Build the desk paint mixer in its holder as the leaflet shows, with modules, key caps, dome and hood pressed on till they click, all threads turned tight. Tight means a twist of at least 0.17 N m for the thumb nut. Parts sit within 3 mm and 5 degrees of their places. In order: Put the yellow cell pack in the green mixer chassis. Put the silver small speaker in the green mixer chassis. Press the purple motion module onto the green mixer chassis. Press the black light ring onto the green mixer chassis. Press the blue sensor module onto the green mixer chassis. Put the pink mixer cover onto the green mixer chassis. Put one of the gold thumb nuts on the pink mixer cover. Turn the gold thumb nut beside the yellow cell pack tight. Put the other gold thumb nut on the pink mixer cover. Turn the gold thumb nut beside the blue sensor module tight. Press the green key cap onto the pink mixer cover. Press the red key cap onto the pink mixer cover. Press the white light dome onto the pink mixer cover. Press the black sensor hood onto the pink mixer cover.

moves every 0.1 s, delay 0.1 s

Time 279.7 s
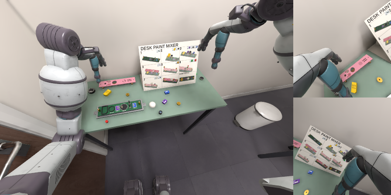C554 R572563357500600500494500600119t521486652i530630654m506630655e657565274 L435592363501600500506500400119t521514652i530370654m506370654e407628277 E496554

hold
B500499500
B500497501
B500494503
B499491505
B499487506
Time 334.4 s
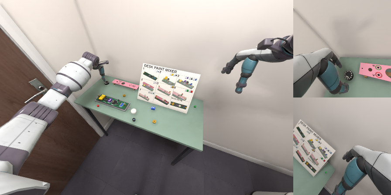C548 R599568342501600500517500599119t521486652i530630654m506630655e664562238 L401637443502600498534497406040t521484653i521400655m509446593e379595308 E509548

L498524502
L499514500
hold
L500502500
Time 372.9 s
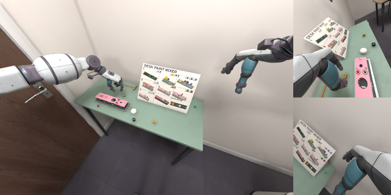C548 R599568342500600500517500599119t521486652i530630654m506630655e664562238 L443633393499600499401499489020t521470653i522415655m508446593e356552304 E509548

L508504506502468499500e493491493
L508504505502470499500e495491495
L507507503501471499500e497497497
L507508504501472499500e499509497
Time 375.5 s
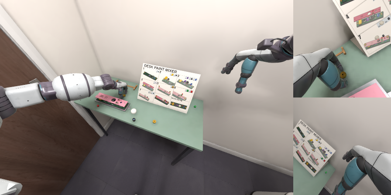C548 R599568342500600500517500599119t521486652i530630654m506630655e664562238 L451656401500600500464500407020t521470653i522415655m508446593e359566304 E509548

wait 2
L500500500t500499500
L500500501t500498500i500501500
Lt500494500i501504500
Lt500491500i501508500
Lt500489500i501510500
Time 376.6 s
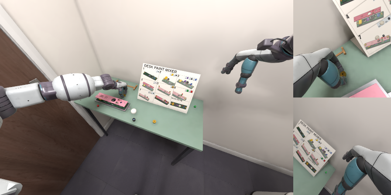C548 R599568342500600500517500599119t521486652i530630654m506630655e664562238 L451656401500600500464500407007t522461653i524422654m508446592e359566304 E509548

L500498500m500500496
L500492499m500500496
L500482499m500500496
L499468499m500500496e494485498
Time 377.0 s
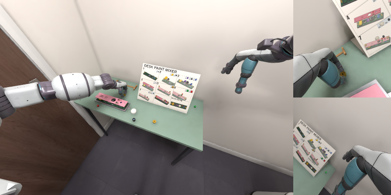C548 R599568342500600500517500599119t521486652i530630654m506630655e664562238 L451654401500600500464500407005t521460653i524423654m508446587e359566304 E509548

L497458500500497500500e492481497
L487455499500488500500m500500496e489480493
L475461496500479499500
L466474496500471500500m500500496
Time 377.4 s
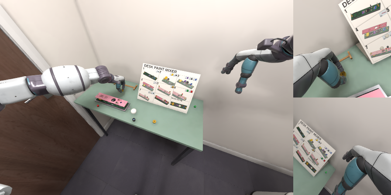C548 R599568342500600500517500599119t521486652i530630654m506630655e664562238 L448638400500600500474500404005t521460653i524423654m509446582e355559302 E509548

L461488495499467500500
L460498495499466500500
L459499496500465501500t502488497m500498499
L460500495500465501500e498501497
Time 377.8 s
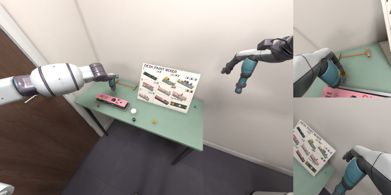C548 R599568342500600500517500599119t521486652i530630654m506630655e664562238 L433633399501600500518500402005t521460653i524423654m509446579e351558297 E509548

L460500495500465501500e500499500
L459500495500465501500e501499502
L460501495500465501500e503502503
L460502495499466501500e504503504
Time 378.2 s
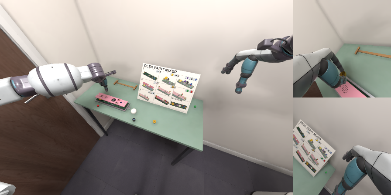C548 R599568342500600500517500599119t521486652i530630654m506630655e664561238 L417633397501600501562500421006t521460653i524423654m509444579e350558295 E509548

L462502496499467501500e505502506
L467505496499471502500
L474507497500477502500
L483509499500485501500
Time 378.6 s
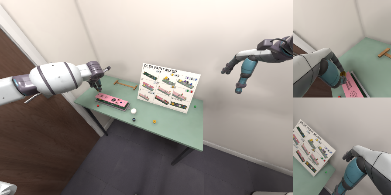C548 R599568342500600500517500599119t521486652i530630654m506630655e664562238 L402634395500600501589500454006t521460653i524423654m509444579e351559296 E509548

L490511499499492501500
L496508499499496501500
hold
hold
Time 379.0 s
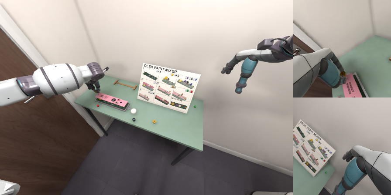C548 R599568342500600500517500599119t521486652i530630654m506630655e664562238 L399637395499600500593501464006t521460653i524423654m509444579e352561297 E509548

hold
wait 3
Lt503488496
hold
hold
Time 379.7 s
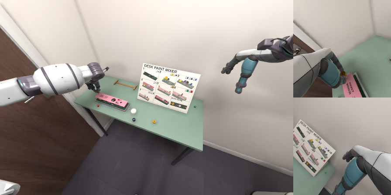C548 R599568342500600500517500599119t521486652i530630654m506630655e664562238 L399637395499600500593501464006t522460653i524423654m509444579e352561297 E509548

hold
L501502500499500499500
L501503499
L501504499499500499500
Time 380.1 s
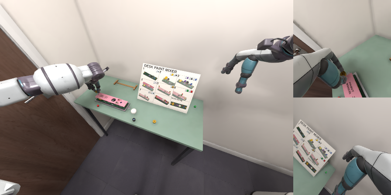C548 R599568342500600500517500599119t521486652i530630654m506630655e664562238 L399638395500600499593500464006t522460652i524423654m509444579e352561297 E509548

L501504499499501499500
L501504499498501499500
L501504499
L501504500
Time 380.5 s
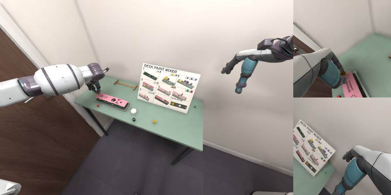C548 R599568342500600500517500599119t521486652i530630654m506630655e664562238 L399639394501600497593498463006t522460652i524423654m509444579e352561297 E509548

L500505500
L500505500
L500505500
L500505500
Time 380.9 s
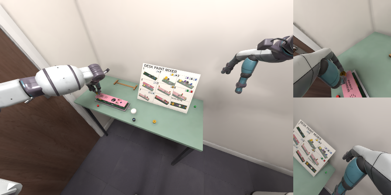C548 R599568342500600500517500599119t521486652i530630654m506630655e664562238 L399641394501600497593498463006t522460652i524423654m509444579e353562298 E509548

L500505500
L500505500
L500505500
L500505500
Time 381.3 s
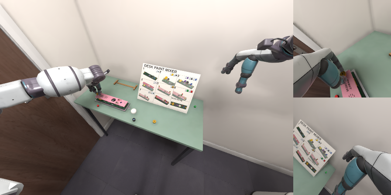C548 R599568342500600500517500599119t521486652i530630654m506630655e664562238 L399643394501600497593498463006t522460652i524423654m509444579e353563298 E509548

L500505500
L500506500
L500506500
L500500501
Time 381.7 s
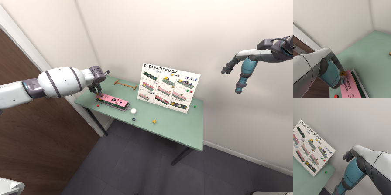C548 R599568342500600500517500599119t521486652i530630654m506630655e664562238 L399644394501600498593498463006t522460652i524423654m509444579e353563298 E509548

L500500500
hold
L500501500
hold
hold
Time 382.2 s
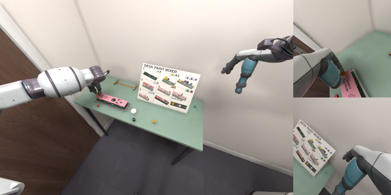C548 R599568342500600500517500599119t521486652i530630654m506630655e664562238 L399644394501600498593498463006t522460652i524423654m509444579e353563298 E509548

Lt501491498i501509498
Lt500499499i500501499m500500502
Lt500505500i500495500m500500503
Lm500500504
Lt501503500m500500503
Li499499500m500500503
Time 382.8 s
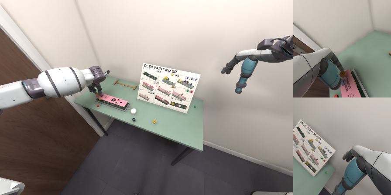C548 R599568342500600500517500599119t521486652i530630654m506630655e664562238 L399644394501600497593498463012t522464652i524419654m509444582e353563298 E509548

Lt502500500
Lt502498500i500502500m500500502
Lt501494499i501506499
Lt501489498i502511498m500500502
Lt500488498i501512498
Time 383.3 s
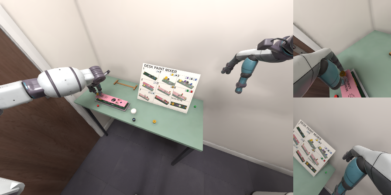C548 R599568342500600500517500599119t521486652i530630654m506630655e664562238 L399644394501600497593498463009t524462652i524421654m509444585e353563298 E509548

Lt498490498
Lt497490498i502510498
Lt496489497i504511497
Lt495489498i505511497m500500501
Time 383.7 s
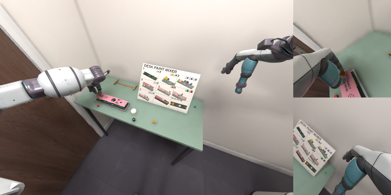C548 R599568342500600500517500599119t521486652i530630654m506630655e664562238 L399644394501600497593498463006t522460652i524423654m509444586e353563298 E509548

Lt495487498i506512497
Lt495486498i505513497
Lt496485498i504513497
Lt498485498i502513497
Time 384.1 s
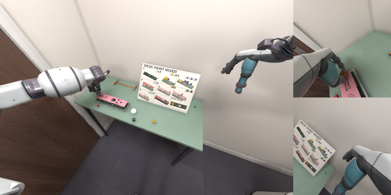C548 R599568342500600500517500599119t521486652i530630654m506630655e664562238 L399644394501600497593498463003t514458653i532425655m509444587e353563298 E509548

Li501513497
Lt496497499i504502499
Lt495500499i505499499
Lt497502499i503496499
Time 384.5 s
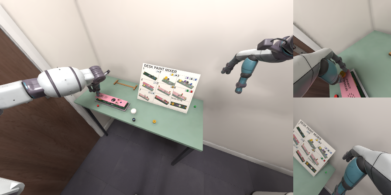C548 R599568342500600500517500599119t521486652i530630654m506630655e664562238 L399644394501600497593498463000t507454653i538429654m509444587e353563298 E509548

Lt503506500i497493500
Lt511509500i490491500
Lt517509500i485492500
Lt515505499i487496500
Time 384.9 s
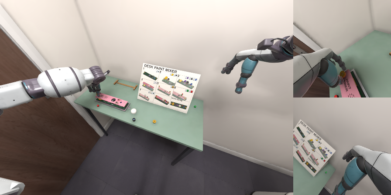C548 R599568342500600500517500599119t521486652i530630654m506630655e664562238 L399644394501600497593498463008t512461653i533421654m509444587e353563298 E509548

Lt509498499i493503500
Lt503491499i498509499
Lt501488498i501513498
Lt499489498
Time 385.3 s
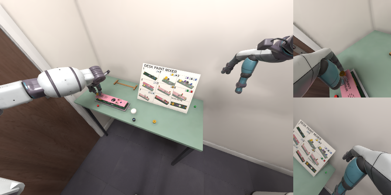C548 R599568342500600500517500599119t521486652i530630654m506630655e664562238 L399644394501600497593498463008t523461652i523421654m509444587e353563298 E509548

Lt498490498i502512497
Lt496490498i503512497
Lt496489498i505512497
Lt495488498i506513497
Lt495487498i506514497
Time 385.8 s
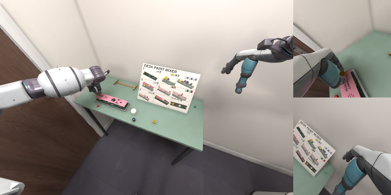C548 R599568342500600500517500599119t521486652i530630654m506630655e664562238 L399644394501600497593498463006t520460653i526422655m509444587e353563298 E509548

Lt496486498i505514497
Lt498486498i503514497
Lt500486498
Lt497497499i503502499
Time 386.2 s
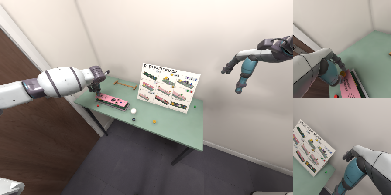C548 R599568342500600500517500599119t521486652i530630654m506630655e664562238 L399644394501600497593498463000t510456653i535427655m509444587e353563298 E509548

Lt496500499i504499499
Lt496501499i504498499
Lt500504500i500495500
Lt507508500i493492500
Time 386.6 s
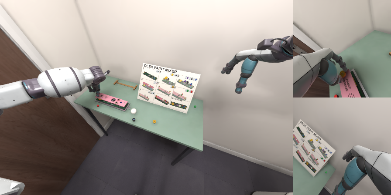C548 R599568342500600500517500599119t521486652i530630654m506630655e664562238 L399644394501600497593498463000t506454652i539428654m509444587e353563298 E509548

Lt515509500i486492500
Lt516507500i485494500
Lt512501500i491500500
Lt506494499i497506499
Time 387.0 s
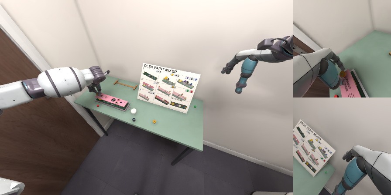C548 R599568342500600500517500599119t521486652i530630654m506630655e664562238 L399644394501600497593498463011t518463652i527419654m509444587e353563298 E509548

Lt502489498i501512498
Lt498489498i501512498
hold
Lt497490497i502511497
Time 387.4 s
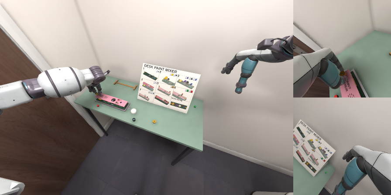C548 R599568342500600500517500599119t521486652i530630654m506630655e664562238 L399644394501600497593498463006t523460652i524422654m509444587e353563298 E509548

Lt496489498i504511497
Lt495489498i505512497
Lt495487498i506512497
Lt496486498i506513497
